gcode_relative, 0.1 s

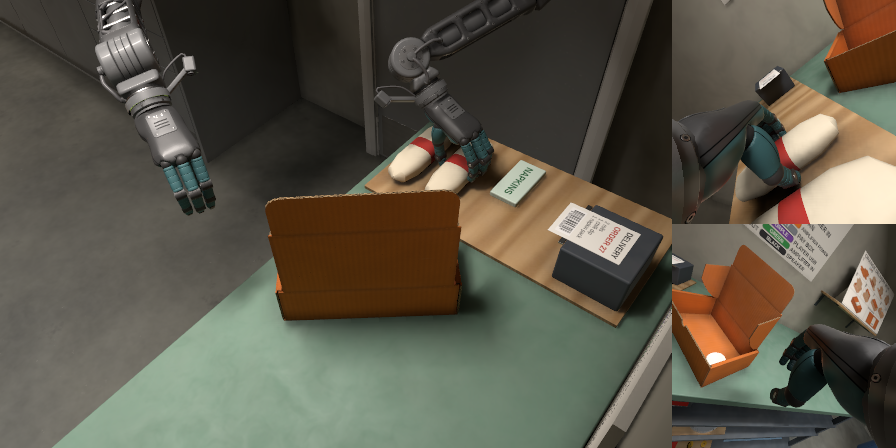R 584 -145 1008, 21 15 -97, 79 56 26, 40, tips 15 19 124, 21 74 125, 4 74 125, -12 74 121. L 344 255 853, 13 17 -98, -63 -75 -21, 52, tips 16 -10 125, 21 -78 125, 4 -77 125, -13 -75 122. Base. Camera 1167 186 1608, -66 -15 -74, -13 99 -8

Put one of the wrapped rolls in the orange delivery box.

T1 G91 G1 X0.0 Y0.0 Z0.0 A0.0 B0.0 C0.0 S39.7
T2 G91 G1 X0.2 Y-0.4 Z10.3 A0.0 B0.0 C0.0 S37.6
